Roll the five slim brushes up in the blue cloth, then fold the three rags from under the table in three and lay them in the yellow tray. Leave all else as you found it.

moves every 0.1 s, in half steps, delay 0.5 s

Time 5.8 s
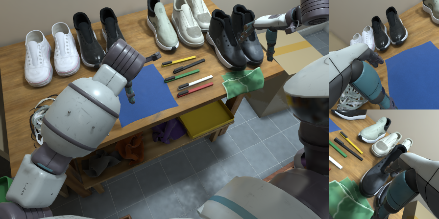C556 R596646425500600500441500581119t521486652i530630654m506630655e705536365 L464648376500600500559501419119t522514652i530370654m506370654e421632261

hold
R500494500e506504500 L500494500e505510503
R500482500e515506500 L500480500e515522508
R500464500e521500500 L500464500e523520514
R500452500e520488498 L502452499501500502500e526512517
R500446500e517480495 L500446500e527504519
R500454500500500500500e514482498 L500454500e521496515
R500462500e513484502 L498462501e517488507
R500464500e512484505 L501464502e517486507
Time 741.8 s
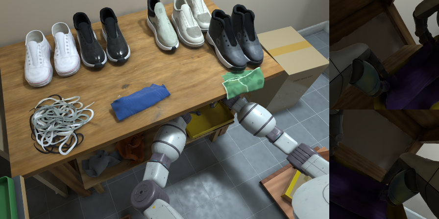C556 R567766472479587546464450579012t522543653i530576656m506575654e665738341 L523766452493587549512550414012t521458653i530426654m506425654e489720295

R493502517 L493502517
R493504517i500503501 L492502515
R495504512 L495502510
Ri500505501
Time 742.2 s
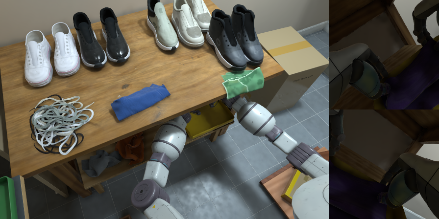C556 R566766473479586546464450579017t522539653i530575654m506577655e664738342 L523766453493587549511550414018t521461653i530423654m506423654e490719296

hold
Ri500505501
hold
hold
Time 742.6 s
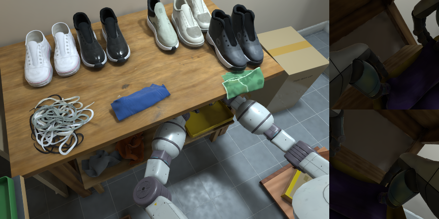C556 R565766475479586546464450579015t522539653i530574654m506576654e662737343 L522766456493587549511550414018t521461653i530423654m506423654e491718298

hold
hold
Ri501501501
hold
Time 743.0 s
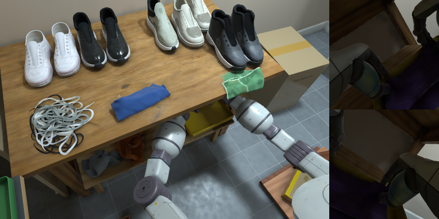C556 R565766476479586546464450579018t522539653i530577654m506577654e661736343 L522766456493587549512550414018t521461653i530423654m506423655e491718298

R500496500502500501500t500496500i500505500m500504500 L500496500502500501500t500504500i500496500m500496500
R499488498507500504500t500494500i500508500m500507500 L501488498509500502500t500506500i500494500m500493500
R502480491514500506500i500508500 L504480493515500502500m500494500
R506474484519500509500i500502500 L509474487520500503500
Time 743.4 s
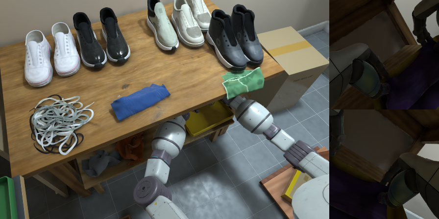C556 R565766476479586546464450579018t522539653i530578655m506577654e661736343 L522766456493587549512550414018t521461653i530423654m506423655e491718298

R510476476517500507500i500498499 L511476480520500503500e502536464
R512482469510500505500t500499500 L514482471513500502500
R512486465505500503500 L514486464
R514488462504500501500 L518490463504500501500
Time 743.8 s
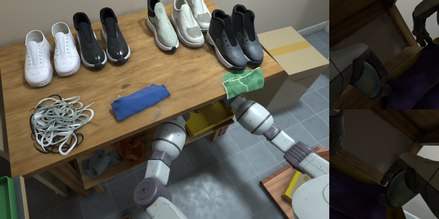C556 R565763476477583550466445576030t522534653i530586655m506583654e661739341 L522764456493584554511555417028t521466653i530418654m506417654e491721296

R514490462502500501500e528512475 L519492465
R514492464 L518494463500500500500
R516492464498500499500 L517492466498500499500e482502480
R516494464495500497500 L518494463496500499500e480498483
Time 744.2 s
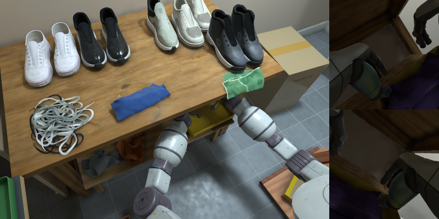C556 R566759470474578557468437571030t521533653i530584654m506584654e663743335 L524759451492578562510562422030t521467653i530417654m506416654e491726290

R516494464495500497500 L517494466494500500500
R516494464495500497500 L519496465494500500500
R518496463495500497500 L517494466494500500500
R517494466495500497500 L516494464493500498500
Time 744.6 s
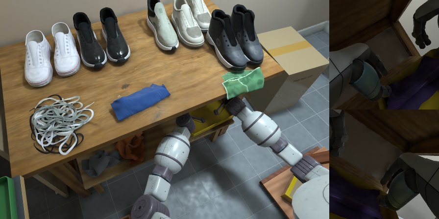C556 R569757463473577558468436570030t521533653i530584654m506584654e669746329 L528757443492578563510563423030t521467653i530417654m506416654e489730284

R516496464493500498500 L516494464494500500500e483498486
R516494464495500497500 L518496463494500500500e486498488
R516494468495500497500 L516496468496500499500e488498489
R510496476 L512496478496500499500
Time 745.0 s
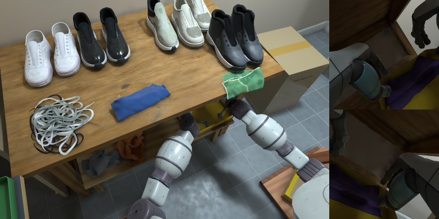C556 R573756454475580555467439572030t521533653i530584654m506584654e676747325 L532756435492580560511560421030t521467653i530417654m506416654e485730280

R507498488 L507498488
R503502495 L503500495
hold
hold
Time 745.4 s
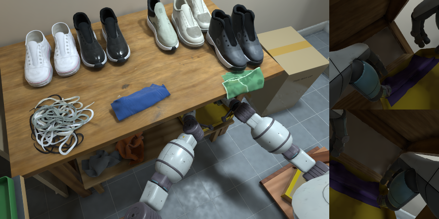C556 R576755446476582552466443575030t521533653i530584654m506584654e682747322 L535755428492582556511557418030t521467653i530417654m506416654e482730277

hold
R496502507t500496500i500504500m500504500 L498502509t500504500i500496500m500497500
R492502515t500492500i500507500m500507500 L496502516t500507500i500492500m500493500
R488504524t500491500i500509500m500509500 L495504525t500510500i500490500m500491500
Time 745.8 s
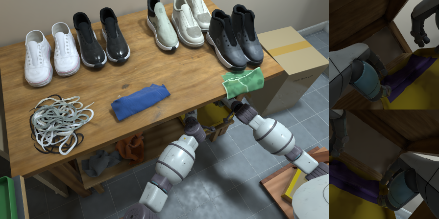C556 R578754444476583551466444575030t521533653i530584654m506584654e684746320 L537755425492583555511556418030t521467653i530417654m506416654e481730276

R486504529 L492504529
R484506532 L491504532i500497500
R484506530 L489504533
R482504530t500499500e481490527 L491504534e507488523
R484506532e481488527 L491504532
